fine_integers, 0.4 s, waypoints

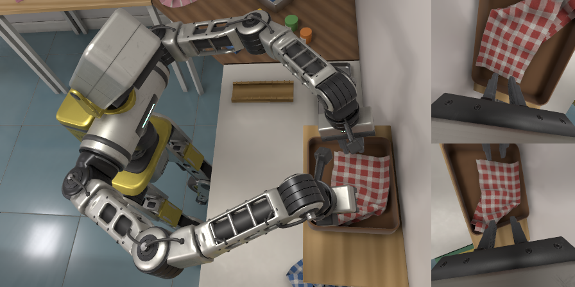R 620 -93 408, 35 32 -88, 88 22 43, 30. L 616 69 367, 29 -3 -96, -93 -24 -27, 23. Base. Camera 592 -376 1222, -30 38 -88, 92 34 -17
61994,-9328,40839,17546,23793,7252,3046,61606,6860,36714,-23281,18312,-3726,2286,0,0,0

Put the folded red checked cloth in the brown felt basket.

53809,-14702,41254,18440,24893,6751,3042,59830,6383,35021,-24309,18954,-1878,2286,0,3,-1
